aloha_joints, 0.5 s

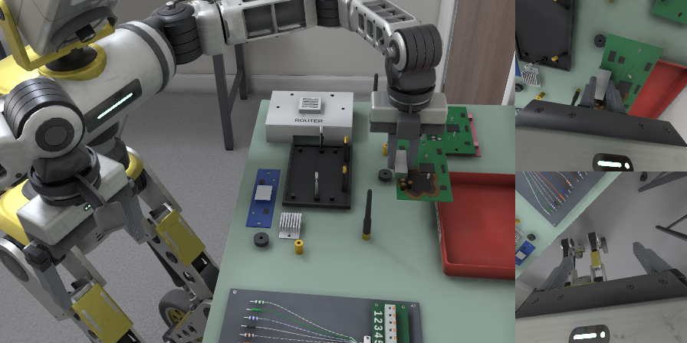R joints 131 60 -95 124 -56 103 -113, 301 -221 213, 0 0 -100, 0 -100 0, 110. L joints 94 48 -83 91 -87 100 -20, 482 250 97, -1 -1 -100, 90 44 -1, 19. Torso joints 285. Base. Camera 733 -459 725, -46 60 -66, 82 56 -7
[1.643, 0.837, -1.455, 1.582, -1.510, 1.742, -0.356, 0.17, 2.282, 1.049, -1.664, 2.163, -0.977, 1.800, -1.973, 1.00, 0.285, 0.000, 0.000, 0.000]

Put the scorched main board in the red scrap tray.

[1.614, 0.525, -1.487, 0.901, -1.604, 1.676, -0.734, 0.08, 2.282, 1.049, -1.664, 2.164, -0.976, 1.800, -1.973, 1.00, 0.285, 0.000, 0.000, 0.000]
